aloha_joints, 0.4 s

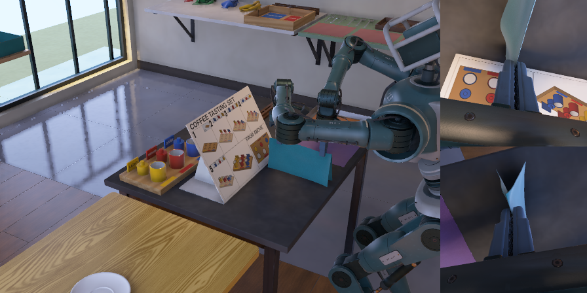R joints 111 -6 -104 100 -71 72 -81, 311 103 123, 0 -2 -100, -1 100 -2, 2. L joints 90 28 -87 92 90 -93 64, 482 98 123, 0 1 -100, -1 100 1, 2. Torso joints 291. Base. Camera -240 1666 1007, 47 -75 -47, -85 -53 0
[1.573, 0.488, -1.526, 1.604, 1.574, -1.627, 1.123, 0.02, 1.935, -0.098, -1.819, 1.737, -1.242, 1.263, -1.418, 0.02, 0.291, 0.000, 0.000, 0.000]

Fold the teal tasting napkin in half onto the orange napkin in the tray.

[1.604, 0.484, -1.500, 1.596, 1.603, -1.667, 1.121, 0.04, 1.963, -0.087, -1.779, 1.728, -1.207, 1.304, -1.430, 0.05, 0.291, 0.000, 0.000, 0.000]
